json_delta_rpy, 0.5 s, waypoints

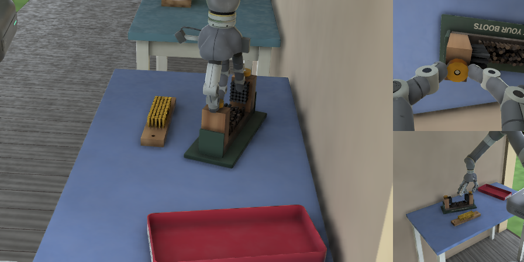R 621 -17 150, 0 0 -100, 39 92 0, 24, tips 0 -27 175, 30 96 176, 0 21 178, -30 99 175. Camera 414 -1291 729, 11 88 -46, 99 -11 4

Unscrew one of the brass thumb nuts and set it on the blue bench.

{"arm": {"position": {"x": -1.4, "y": -1.1, "z": 1.0}, "rotation": {"roll": 0.0, "pitch": -0.2, "yaw": 60.3}, "grip": 0.06, "thumb": {"thumb_x": 0.0, "thumb_y": 13.8, "thumb_z": -4.4}, "index": {"index_x": 0.0, "index_y": -0.4, "index_z": 0.2}, "middle": {"middle_x": 0.0, "middle_y": -20.6, "middle_z": -8.5}, "ring": {"ring_x": 0.0, "ring_y": -0.2, "ring_z": 0.1}}}
